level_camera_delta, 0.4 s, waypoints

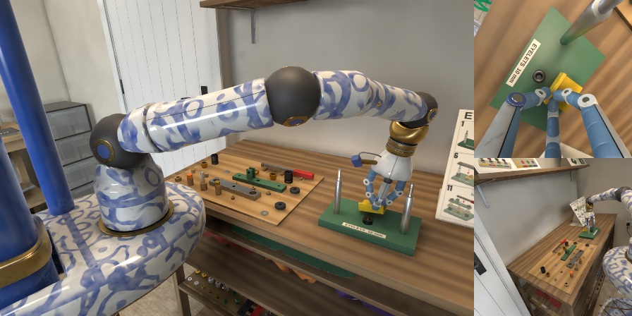R 337 399 627, -15 98 12, 51 -2 86, 3, tips 0 -12 147, 6 5 144, -7 4 146. Base. Camera 464, -2 38 93, 100 6 0

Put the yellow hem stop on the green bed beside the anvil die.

R500508499500500500497t500511494i496491496m503494497 B500500500
